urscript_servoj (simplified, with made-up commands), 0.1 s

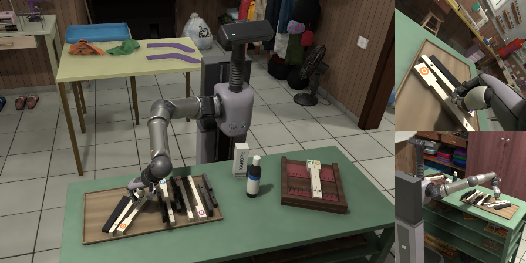R joints 129 49 30 61 -87 -98 120, 481 -498 67, 0 0 -100, -56 -83 0, 0, tips 13 36 104, 20 43 105, 5 41 105, -8 35 49. Torso joints 665. Base. Camera 1377 -507 945, -81 20 -55, 23 97 2
servoj([2.2544, 0.8587, 0.5221, 1.0638, -1.5111, -1.7154, 2.0857])
rq_move(255)
set_thumb([0.013, 0.036, 0.104])
set_index([0.020, 0.043, 0.105])
set_middle([0.005, 0.041, 0.105])
set_ring([-0.008, 0.035, 0.049])
set_torso([0.665])
set_base([0.000, 0.000, 0.0000])

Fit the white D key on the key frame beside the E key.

servoj([2.2635, 0.8731, 0.5087, 1.1109, -1.5085, -1.7272, 2.1585])
rq_move(222)
set_thumb([0.012, 0.025, 0.104])
set_index([0.021, 0.054, 0.106])
set_middle([0.005, 0.053, 0.106])
set_ring([-0.008, 0.034, 0.054])
